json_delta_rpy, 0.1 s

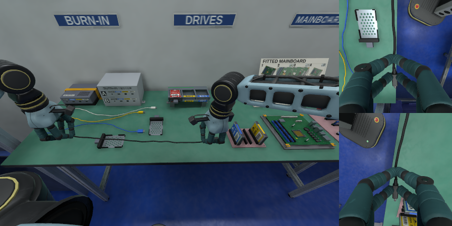R 442 -3 172, -1 2 -100, 85 53 0, 0, tips 19 -3 131, 19 5 133, -19 9 130, -19 -10 131. L 245 465 210, 1 -1 -100, -92 -38 0, 0, tips 18 1 131, 19 -7 132, -19 -11 131, -19 8 130. Base. Camera 124 29 576, 67 26 -69, 37 -93 0

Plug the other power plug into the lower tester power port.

{"base": {"forward": 13.8, "left": 8.2, "turn_left": 1.8}}
